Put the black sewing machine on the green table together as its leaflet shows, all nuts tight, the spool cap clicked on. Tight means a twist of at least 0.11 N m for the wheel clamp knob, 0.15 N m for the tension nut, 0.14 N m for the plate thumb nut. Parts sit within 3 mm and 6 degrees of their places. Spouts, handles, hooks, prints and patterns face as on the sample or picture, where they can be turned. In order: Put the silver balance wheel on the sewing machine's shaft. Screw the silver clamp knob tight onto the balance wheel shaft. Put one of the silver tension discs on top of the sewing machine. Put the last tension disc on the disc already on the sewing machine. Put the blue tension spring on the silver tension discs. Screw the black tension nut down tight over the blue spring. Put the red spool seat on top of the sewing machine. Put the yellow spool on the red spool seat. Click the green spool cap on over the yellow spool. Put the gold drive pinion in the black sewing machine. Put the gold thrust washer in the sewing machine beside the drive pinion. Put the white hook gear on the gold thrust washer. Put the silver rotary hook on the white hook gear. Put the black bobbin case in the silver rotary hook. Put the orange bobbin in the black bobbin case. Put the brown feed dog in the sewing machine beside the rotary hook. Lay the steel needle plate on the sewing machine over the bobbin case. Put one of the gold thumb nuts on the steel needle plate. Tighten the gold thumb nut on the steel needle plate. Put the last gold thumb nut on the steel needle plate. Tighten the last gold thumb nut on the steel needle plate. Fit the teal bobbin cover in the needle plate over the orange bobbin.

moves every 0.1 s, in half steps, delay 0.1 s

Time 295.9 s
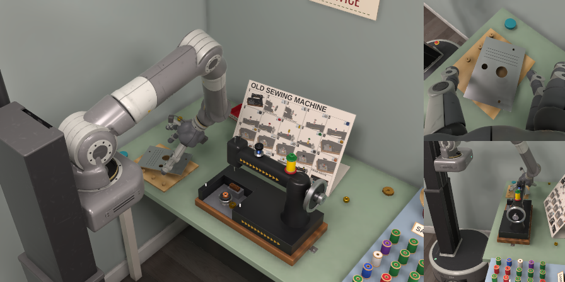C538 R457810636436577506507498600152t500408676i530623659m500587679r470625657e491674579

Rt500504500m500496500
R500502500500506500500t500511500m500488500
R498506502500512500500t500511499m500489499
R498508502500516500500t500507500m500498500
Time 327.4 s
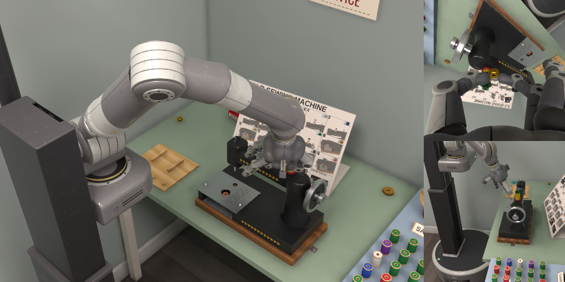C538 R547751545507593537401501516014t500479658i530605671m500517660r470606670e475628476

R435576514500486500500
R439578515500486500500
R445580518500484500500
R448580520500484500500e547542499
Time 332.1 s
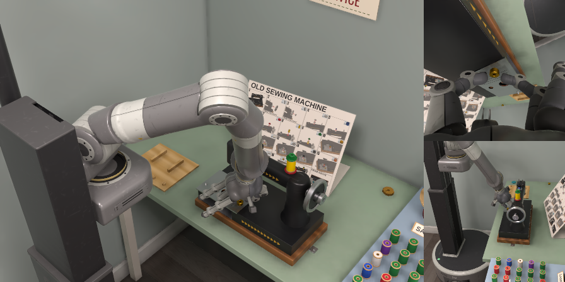C538 R519801564493593537402500480024t500475658i530622660m500523660r470621660e506653491

hold
R500504502i500501499r500501499
R497516504
R490518513
R480508527
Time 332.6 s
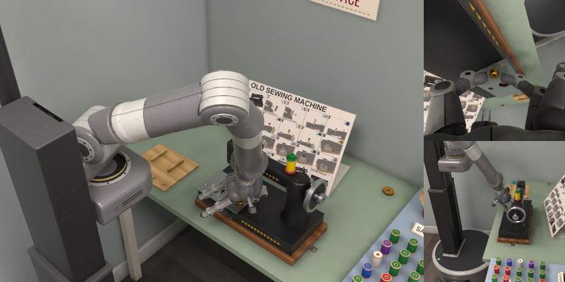C538 R519803564493593537402500480024t500475658i530624657m500523660r470624657e507654492

R478500513
R486500474
R504500448
R523502445t500505498
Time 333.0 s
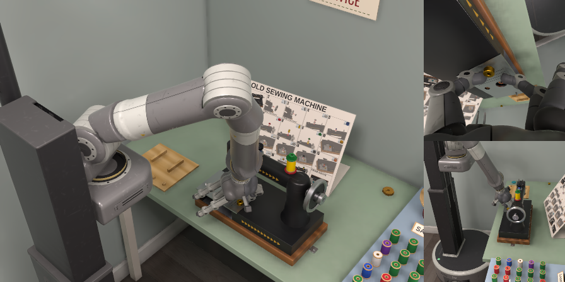C538 R516804566493593537402501480028t500471660i530624657m500523660r470625657e508653495

R530500476t500508497
R533500519t500504499
R519502546t500501500
R494500554
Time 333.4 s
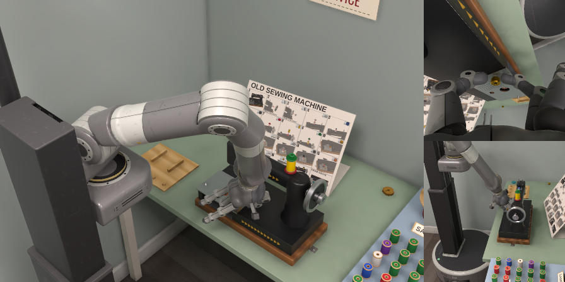C538 R522804561493593537402500480025t500476658i530624657m500524660r470625657e507656487

R479498545t500499500m500494499
R467500519m500493498
R466500483m500498500
R483498453
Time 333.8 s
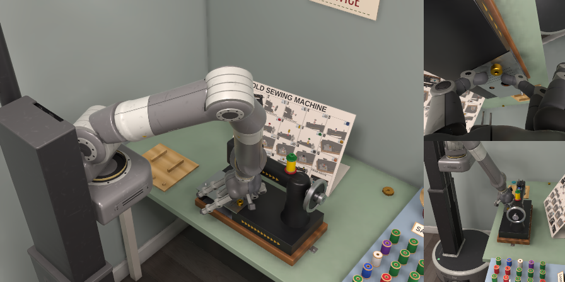C538 R517804570493593536402500480024t500476658i530624657m500522660r470625657e509654498

R504500446
R520502449t500505498
R530500478t500507497
R534500517
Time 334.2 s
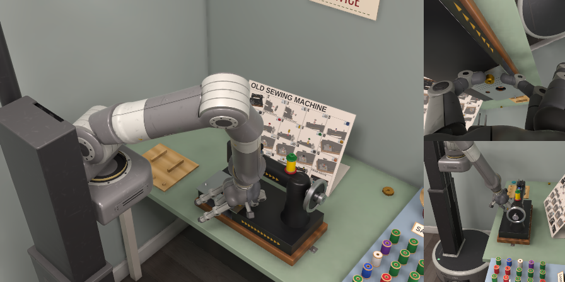C538 R518804560493593536402500480026t500472659i530624657m500522660r470625657e506655488

R519502546t500501500
R495500556
R478500547m500495498
R467500519m500494498
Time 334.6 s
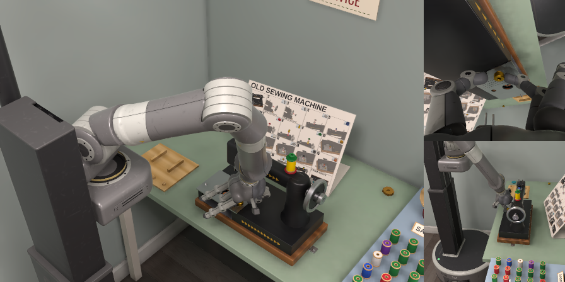C538 R521804567492593537402500480029t500475658i530624657m500527662r470625657e509656492

R466500483m500498499
R483498453
R504500446
R521502447t500505497
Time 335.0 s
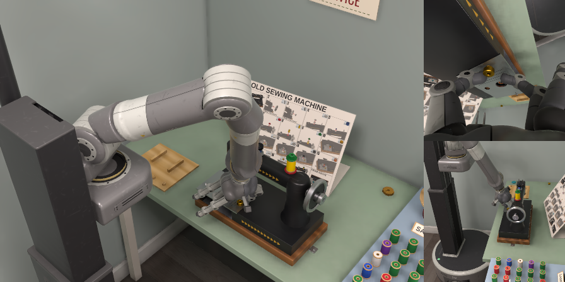C538 R516804566494593537402501480028t500471660i530624657m500522660r470625657e508653495

R530500478t500507496m500501500
R534500517t500504498
R519502546t500501500
R495500556m500499500
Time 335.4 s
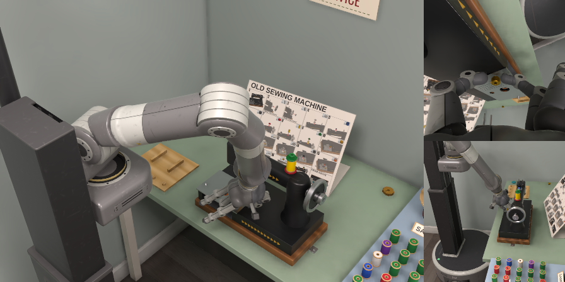C538 R522804561493593537402500480025t500476657i530624657m500524660r470625657e507657486

R478500547m500494499
R465500519m500493498
R466500485m500498499
R483498453
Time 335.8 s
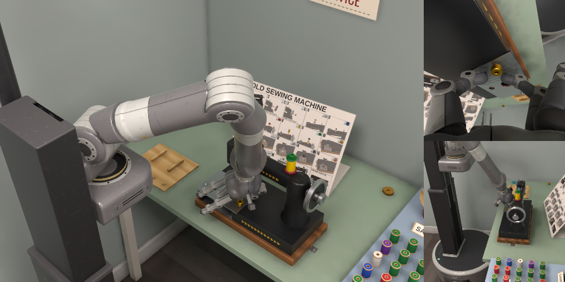C538 R517805570493593536402500480024t500475658i530624657m500522660r470625657e509654497

R506500446m500501501
R521504447e486518435
R530500478t500507497e496520461
R533500519e508516499
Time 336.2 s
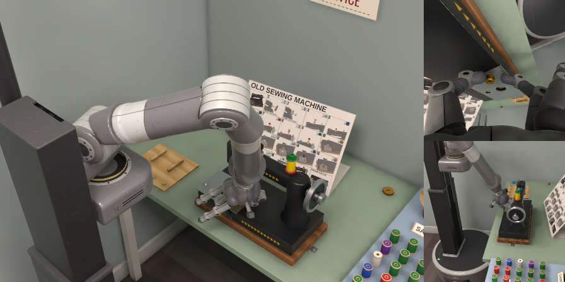C538 R518805560493593536402500480027t500473659i530624657m500523660r470625657e506655488

R519502546t500501500e517506535
R493500556e517492557
R478498547m500494498e513484559
R467500519m500493498e501478543
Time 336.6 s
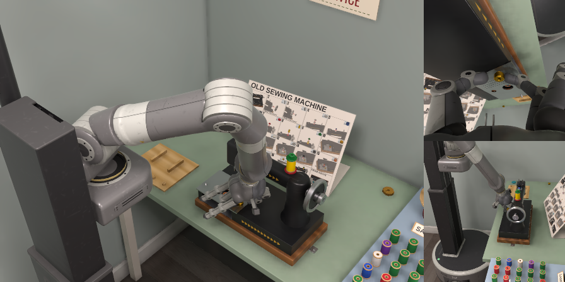C538 R521804567492593537402500480029t500476658i530624657m500528662r470625657e509657492

R466500483m500498499e493482507
R481498454e485494465
R506500446m500501500e485508443
R522502447t500505497
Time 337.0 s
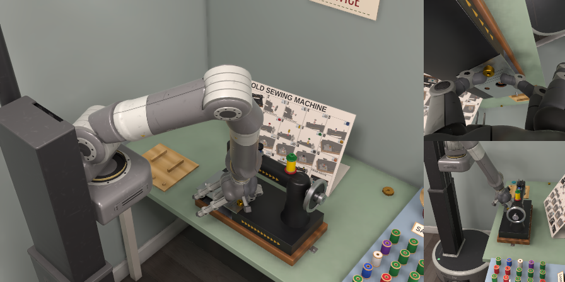C538 R516804566494593537402501480028t500471660i530624657m500522660r470625657e508653495

R528500476t500507496
R532500517t500503498
R519502547t500501500
R495500556
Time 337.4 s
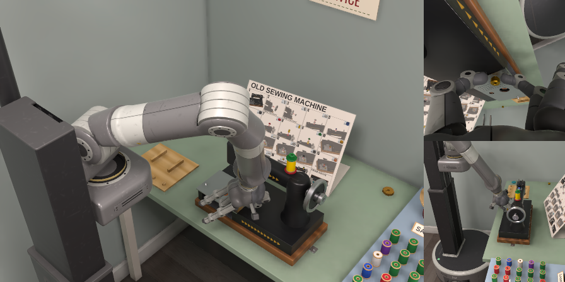C538 R522804561493593537402500480025t500476657i530624657m500523660r470625657e507657487

R479500545m500494499
R465500519m500493498
R466500485m500498499
R483498455
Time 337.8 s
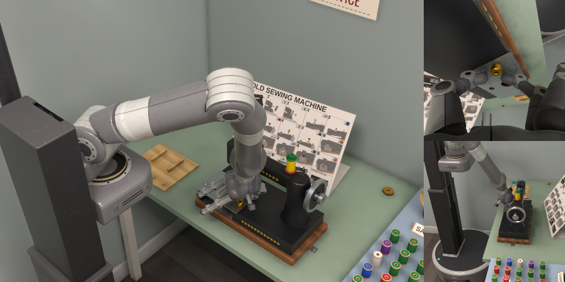C538 R517805570493593536402500480024t500476658i530624657m500522660r470625657e509654498

R506500446m500501500
R523502445
R528500476t500507497
R532500517t500503498
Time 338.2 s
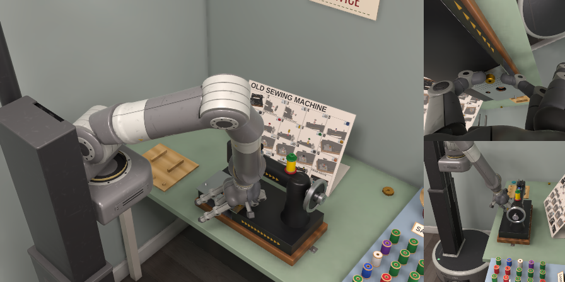C538 R518805560493593536402500480026t500473659i530624657m500522660r470625657e506655488

R519502546t500501500
R495502556m500499500
R486500538
R487500494m500493499
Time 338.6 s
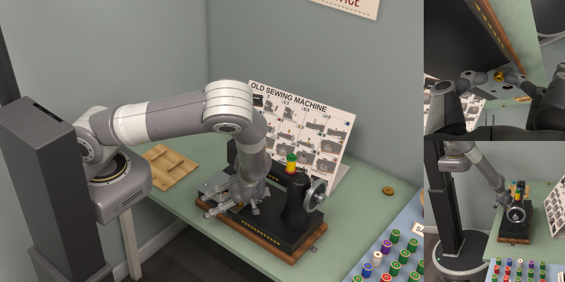C538 R521805567492593537402500480029t500476658i530624657m500527661r470625657e509657492

R489498470m500498500
hold
R498502498
R500502502
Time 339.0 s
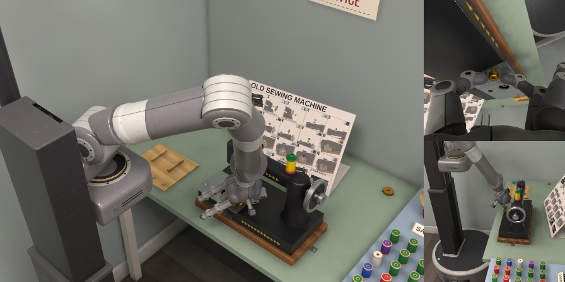C538 R519804565493593537402500480023t500475658i530624657m500522660r470625657e508655492

hold
hold
hold
hold
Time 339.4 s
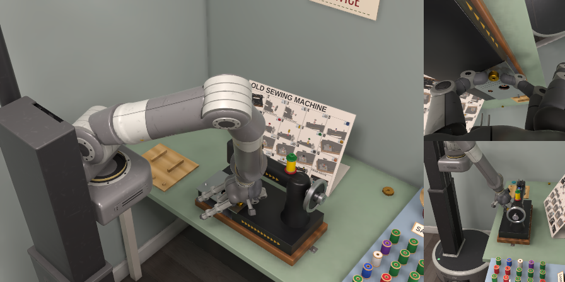C538 R519805565493593537402500480023t500475658i530624657m500522660r470625657e508656491

R487500516
R476498527
R478498497
R492500458
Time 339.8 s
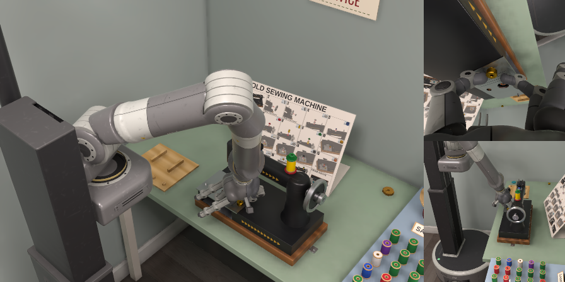C538 R516805568493593537402500480024t500475658i530624657m500522660r470625657e509654496

R515500444t500502498
R527502456t500507496
R533500497t500507497
R527500535t500502499
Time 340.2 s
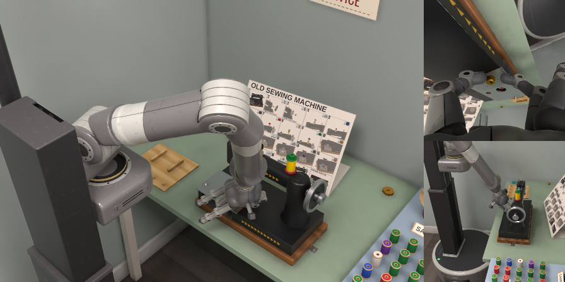C538 R519804560493593536402500480025t500474658i530624657m500522660r470625657e506656486

R506502552
R487500555
R472500534m500494498
R464500500t500499501
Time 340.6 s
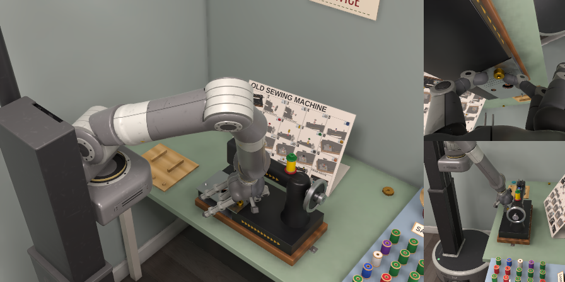C538 R520805569493593537402500480026t500476657i530624657m500525661r470625657e509657493

R473498465m500499500
R494498446
R517502446
R527502458t500507497
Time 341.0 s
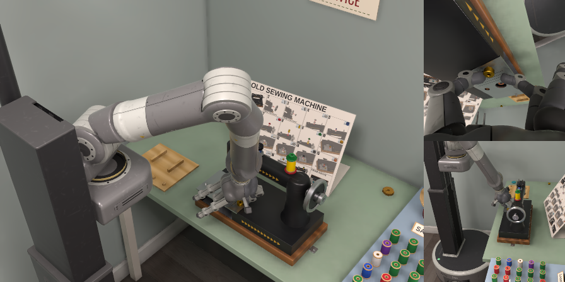C538 R516804565493593536402501479030t500469661i530624657m500522660r470625657e508654493

R533500497t500506497
R527500535t500502499
R506502552
R487500555
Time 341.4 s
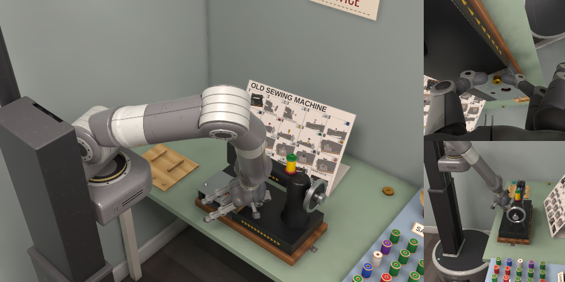C538 R522805563492593536402500480027t500475658i530624657m500526661r470625657e507658486

R472500536
R463500502m500496498
R473498467m500499499
R492498446
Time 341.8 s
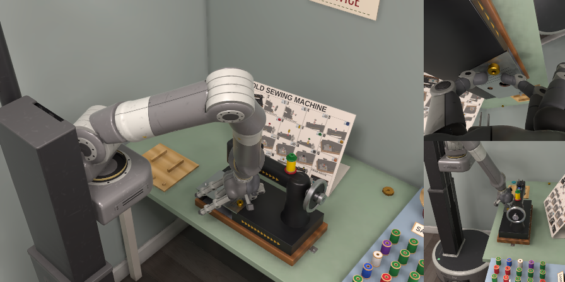C538 R516805569493593536402500480024t500475658i530624657m500522660r470625657e509654497

R517502444e484514435
R527502458t500507497e488522437
R533500499e502520476
R527500535t500502499e513512518
